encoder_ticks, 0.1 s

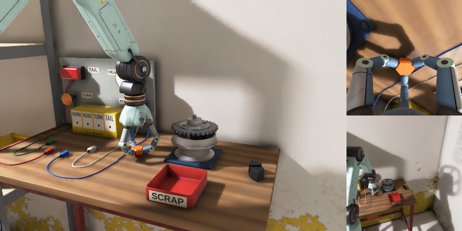R joints 1 26 111 0 32 -130, 431 -13 15, 0 -1 -100, -63 78 -1, 30, tips 0 -22 133, 21 12 133, -20 12 132. Torso joints 194. Camera -100 -648 365, 71 65 -28, 67 -74 -1
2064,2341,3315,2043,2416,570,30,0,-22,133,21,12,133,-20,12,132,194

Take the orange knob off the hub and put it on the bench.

2064,2343,3315,2044,2414,569,31,0,-24,132,22,13,133,-22,13,132,194
